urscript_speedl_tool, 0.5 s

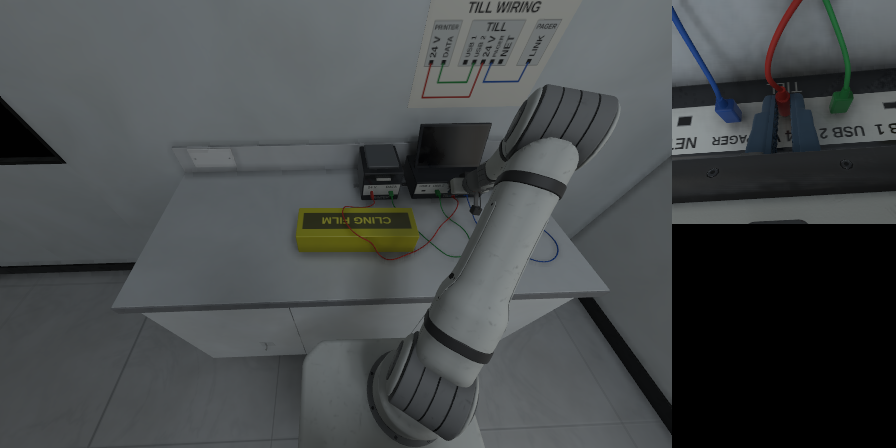R 424 622 667, -2 82 57, -100 0 -3, 11. Base. Head -1 50. Camera 1467, 0 77 64, 100 0 0

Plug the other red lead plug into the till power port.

speedl(in_tool([-0.020, 0.000, 0.013, 0.00, 0.00, 0.00]), a=5)
rq_move(255)
set_base([0.000, 0.000, 0.000])
set_head([0.00, 0.00])
